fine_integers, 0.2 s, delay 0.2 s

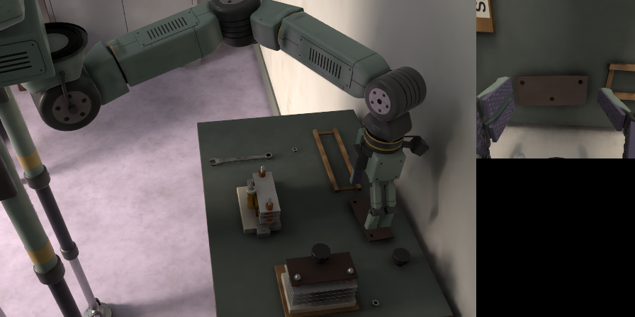R 702 -321 838, -1 0 -100, 19 98 0, 100. Base. Camera 259 -808 1528, 26 68 -69, 93 -36 -1
70199,-32073,83752,-2945,-31176,-17,9960,0,0,0

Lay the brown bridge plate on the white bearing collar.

71243,-32696,82952,-2727,-31278,25,11997,-18,1,0
